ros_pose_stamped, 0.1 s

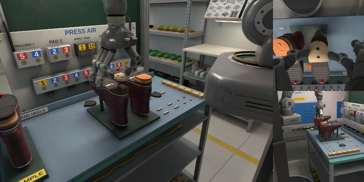R 477 51 256, 1 -1 -100, 42 91 0, 47, tips 0 -37 160, 30 96 176, 0 34 162, -30 96 176. Base. Camera 108 547 479, 47 -78 -42, -86 -51 -2
pose: {position: {x: 0.4769, y: 0.0507, z: 0.2560}, orientation: {x: 0.214, y: 0.977, z: -0.002, w: 0.003}}
gripper: {position: 0.0470}
thumb: {thumb_x: 0.0000, thumb_y: -0.0367, thumb_z: 0.1603}
index: {index_x: 0.0303, index_y: 0.0957, index_z: 0.1760}
middle: {middle_x: 0.0000, middle_y: 0.0335, middle_z: 0.1616}
ring: {ring_x: -0.0303, ring_y: 0.0958, ring_z: 0.1756}
base: {forward: 0.0000, left: 0.0000, turn_left: 0.000}

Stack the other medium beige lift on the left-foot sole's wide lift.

pose: {position: {x: 0.4750, y: 0.0545, z: 0.2439}, orientation: {x: 0.212, y: 0.977, z: -0.001, w: 0.002}}
gripper: {position: 0.0322}
thumb: {thumb_x: 0.0000, thumb_y: -0.0178, thumb_z: 0.1520}
index: {index_x: 0.0303, index_y: 0.0953, index_z: 0.1762}
middle: {middle_x: 0.0000, middle_y: 0.0046, middle_z: 0.1476}
ring: {ring_x: -0.0303, ring_y: 0.0948, ring_z: 0.1767}
